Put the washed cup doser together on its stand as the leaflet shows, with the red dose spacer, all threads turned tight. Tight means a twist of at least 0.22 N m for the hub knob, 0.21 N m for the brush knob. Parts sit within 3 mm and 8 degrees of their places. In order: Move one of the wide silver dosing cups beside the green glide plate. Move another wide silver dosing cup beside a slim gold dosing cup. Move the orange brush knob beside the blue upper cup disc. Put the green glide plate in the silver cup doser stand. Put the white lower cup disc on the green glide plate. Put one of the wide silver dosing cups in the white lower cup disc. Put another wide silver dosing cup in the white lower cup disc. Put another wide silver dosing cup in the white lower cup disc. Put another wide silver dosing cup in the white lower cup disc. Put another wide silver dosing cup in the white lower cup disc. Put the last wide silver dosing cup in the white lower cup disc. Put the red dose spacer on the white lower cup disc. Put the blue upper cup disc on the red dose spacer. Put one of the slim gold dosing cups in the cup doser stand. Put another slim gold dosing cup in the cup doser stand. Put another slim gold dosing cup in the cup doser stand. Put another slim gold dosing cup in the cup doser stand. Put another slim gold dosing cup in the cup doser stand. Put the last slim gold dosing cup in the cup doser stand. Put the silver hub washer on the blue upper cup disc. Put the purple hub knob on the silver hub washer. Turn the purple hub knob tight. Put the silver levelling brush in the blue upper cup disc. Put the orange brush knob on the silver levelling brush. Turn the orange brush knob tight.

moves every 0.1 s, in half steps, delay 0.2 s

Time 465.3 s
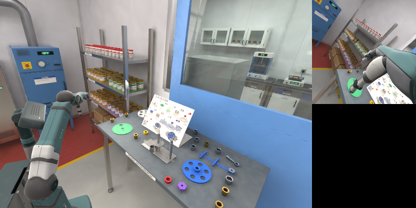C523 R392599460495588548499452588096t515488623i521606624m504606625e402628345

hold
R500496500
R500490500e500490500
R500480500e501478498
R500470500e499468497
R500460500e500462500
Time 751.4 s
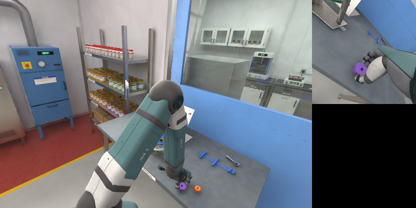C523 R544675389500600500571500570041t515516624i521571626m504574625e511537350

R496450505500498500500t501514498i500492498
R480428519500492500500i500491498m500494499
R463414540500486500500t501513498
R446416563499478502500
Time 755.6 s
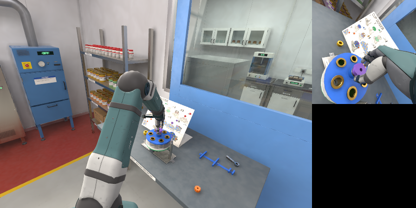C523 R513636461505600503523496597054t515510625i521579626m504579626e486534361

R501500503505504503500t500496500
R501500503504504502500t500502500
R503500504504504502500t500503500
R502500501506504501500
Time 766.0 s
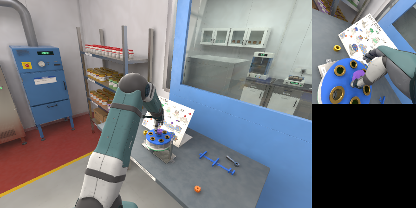C523 R511637466503599510527490596080t517498624i521593625m504593626e486536364

R499498517t497517501
R500498518t496517501
R500500518t495517501
R501500521t494517501
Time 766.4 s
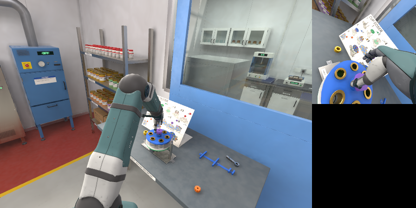C523 R510637469502600509527490596079t519499624i521593625m504593626e486537366

R503498521t493517501
R506498520
R507500519t491516500
R508500517t489514500
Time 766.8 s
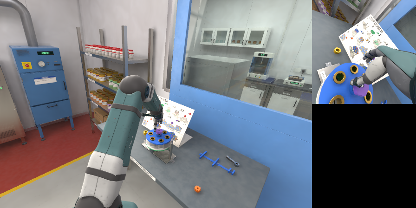C523 R510637471502600509527491596077t520501625i521593625m504593626e486538367

R510500516t488513499
R500500500500500500500t487512499
Rt485511499
R498498499501498498500t484508499
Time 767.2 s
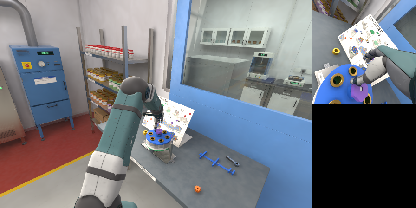C523 R510637473502600509527491596072t521506625i521593625m504593626e486539368

Rt483505499
Rt482503499
Rt482502498
R498498504501496498500t490503499i500495500m500495500
R490492506502494496500t494501499
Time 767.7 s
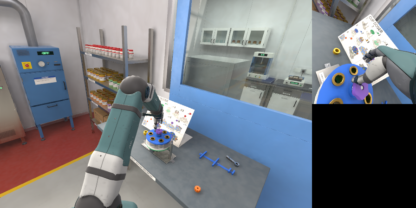C523 R510637472502600509527490596071t520508625i521593625m504593626e486539367

R483486508503492495500t495501499i500495500
R483478508t496499499i500499500m500500499
R487476505501496498500t498508499i500493500m500497499
R493482501t500518499i499488500m500493499
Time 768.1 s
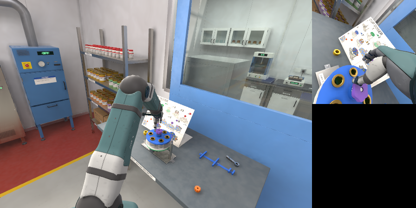C523 R509635473503599511524489596065t517508625i521588625m504589626e485539367

R500490496497496496500t499499500i500499500m500497500
R504498482494488488500
R506504468491476478500
R509506453487468472500
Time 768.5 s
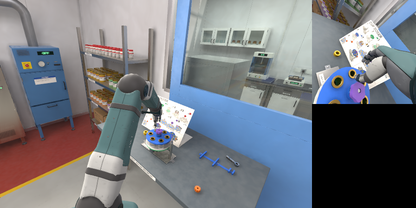C523 R508632473505599510521489597053t516515624i521582625m504584625e484537366

R512506452486466469500
R512506457487468472500
R508506469490476480500
R506504483
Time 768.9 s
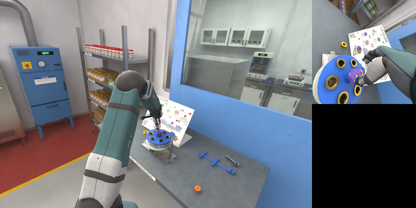C523 R510633463524597505496496600062t515508624i521586625m504585625e484534362

hold
R500500500500500500500
hold
hold
R501508498t500506500i500495500m500495500
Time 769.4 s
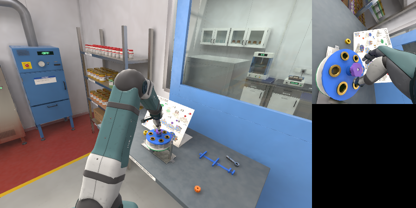C523 R511634460530595504488499599062t515508624i521586625m504585625e484532360

R501518498497502501500
R499522497i500495500m500495500
R499518497t500504500i500495500m500496500
R499512497t500504500i500495500m500495500
